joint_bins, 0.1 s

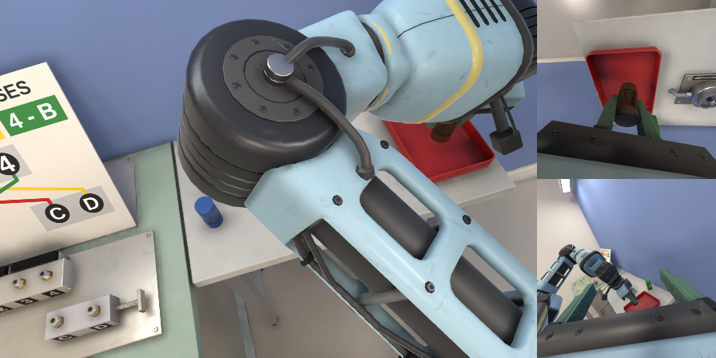R joints 83 36 -14 142 -105 65 28, 414 -85 343, 46 88 -8, 87 -47 -13, 110. L joints -27 142 60 123 88 -62 69, 481 149 87, 29 -7 -95, 25 97 0, 30. Torso joints 343. Base. Camera 161 432 569, 52 3 -85, -20 -97 -15

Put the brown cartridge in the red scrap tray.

128 128 128 128 128 128 128 255 119 127 130 128 120 127 131 47 128 128 128 128
